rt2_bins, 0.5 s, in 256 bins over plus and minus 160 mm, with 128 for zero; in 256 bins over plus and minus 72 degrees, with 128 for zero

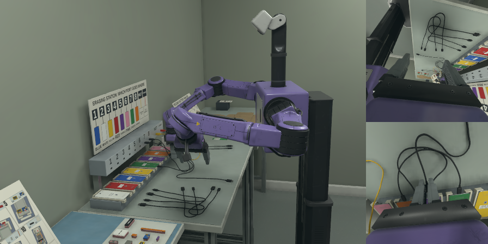R 536 -193 72, -1 -1 -100, 21 98 -1, 11. L 398 329 241, -12 -56 -82, 98 -21 0, 84. Base. Camera 316 1574 691, 9 -97 -24, -100 -8 -5

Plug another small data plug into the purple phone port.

0 145 124 120 128 128 128 255 128 128 128 128 128 128 27 128 128 128
